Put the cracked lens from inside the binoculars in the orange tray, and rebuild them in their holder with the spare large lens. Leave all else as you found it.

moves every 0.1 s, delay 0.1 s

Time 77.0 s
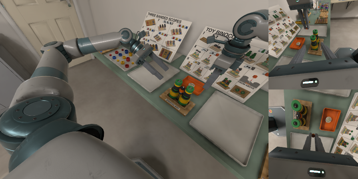C548 R585587340500600500575499566015e624509266 L537583360574550455448500414070e406560365

R436485502
R446501501
R463509500
R479509499
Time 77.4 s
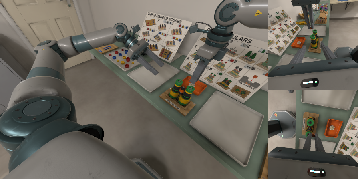C548 R568582341501600500575499566015e616506271 L534581361574550455448500415070e405560364

hold
hold
hold
hold
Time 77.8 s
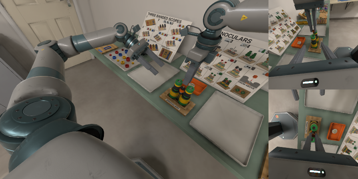C548 R563585341500600500575500566015e614506274 L534581361574550455448500415070e405560364

R500509499
R500518498e501508504
R500523498
R500522498
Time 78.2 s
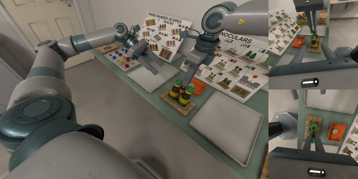C548 R563588341500600500575500566015e614508274 L534581361574550455448500415070e405560364

R500519498
R500516499
R500511499
R500506499
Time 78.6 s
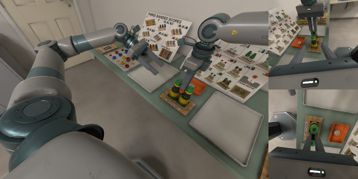C547 R563594341500600500575500566015e615511276 L534581361574550455448500415070e405560365

R500501498
R500495498
R500494498
hold
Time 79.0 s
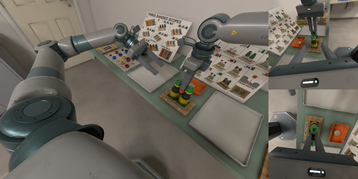C548 R563594341500600500575500566015e615511275 L534582361574550455448500415070e405560364

hold
hold
hold
hold
hold
